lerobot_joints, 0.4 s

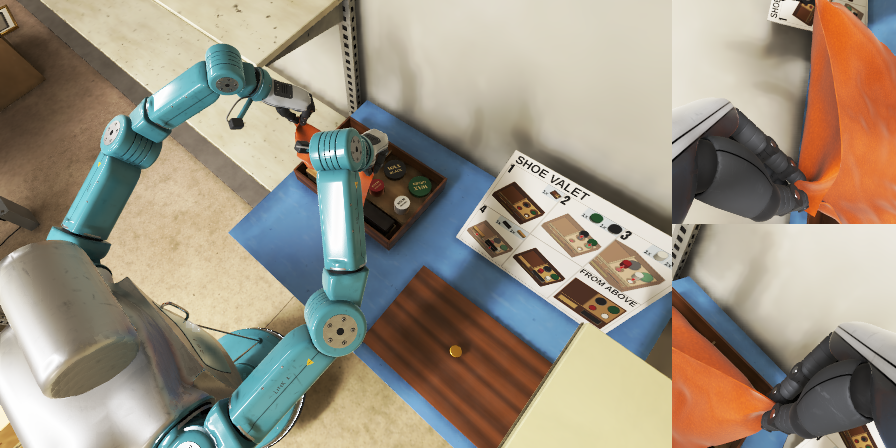R joints 109 9 -53 57 50 -94 32, 692 -101 337, 0 0 -100, 100 8 0, 0, tips 14 39 126, 21 49 125, 4 50 125. L joints 118 19 -75 57 82 -76 -10, 693 116 337, 17 18 -97, -71 71 0, 0, tips 14 -36 126, 21 -51 126, 4 -50 127. Torso joints 198. Base. Camera 379 -382 987, 23 35 -91, 67 -74 -11
{"right_j1.pos": 109.1, "right_j2.pos": 9.4, "right_j3.pos": -53.3, "right_j4.pos": 56.7, "right_j5.pos": 50.1, "right_j6.pos": -93.6, "right_j7.pos": 31.6, "right_grip.pos": 0, "right_thumb_x.pos": 13.8, "right_thumb_y.pos": 39.5, "right_thumb_z.pos": 125.6, "right_index_x.pos": 20.7, "right_index_y.pos": 49.4, "right_index_z.pos": 125.2, "right_middle_x.pos": 4.2, "right_middle_y.pos": 49.9, "right_middle_z.pos": 124.9, "left_j1.pos": 118.0, "left_j2.pos": 18.5, "left_j3.pos": -75.0, "left_j4.pos": 57.1, "left_j5.pos": 82.5, "left_j6.pos": -75.9, "left_j7.pos": -9.9, "left_grip.pos": 0, "left_thumb_x.pos": 13.7, "left_thumb_y.pos": -36.0, "left_thumb_z.pos": 125.6, "left_index_x.pos": 20.9, "left_index_y.pos": -50.7, "left_index_z.pos": 125.7, "left_middle_x.pos": 4.3, "left_middle_y.pos": -50.4, "left_middle_z.pos": 127.0, "t1.pos": 197.6, "forward.pos": 0.0, "left.pos": 0.0, "turn_left.pos": 0.0}

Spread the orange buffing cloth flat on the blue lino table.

{"right_j1.pos": 103.7, "right_j2.pos": 12.4, "right_j3.pos": -53.7, "right_j4.pos": 64.9, "right_j5.pos": 48.4, "right_j6.pos": -92.8, "right_j7.pos": 35.3, "right_grip.pos": 0, "right_thumb_x.pos": 16.6, "right_thumb_y.pos": 57.3, "right_thumb_z.pos": 118.8, "right_index_x.pos": 19.7, "right_index_y.pos": 39.2, "right_index_z.pos": 120.9, "right_middle_x.pos": 4.9, "right_middle_y.pos": 45.5, "right_middle_z.pos": 122.5, "left_j1.pos": 114.0, "left_j2.pos": 21.6, "left_j3.pos": -75.3, "left_j4.pos": 63.6, "left_j5.pos": 80.3, "left_j6.pos": -72.9, "left_j7.pos": -6.6, "left_grip.pos": 0, "left_thumb_x.pos": 16.1, "left_thumb_y.pos": -55.1, "left_thumb_z.pos": 119.4, "left_index_x.pos": 19.7, "left_index_y.pos": -38.6, "left_index_z.pos": 120.8, "left_middle_x.pos": 4.9, "left_middle_y.pos": -42.4, "left_middle_z.pos": 122.8, "t1.pos": 197.5, "forward.pos": -0.2, "left.pos": 0.1, "turn_left.pos": 0.0}
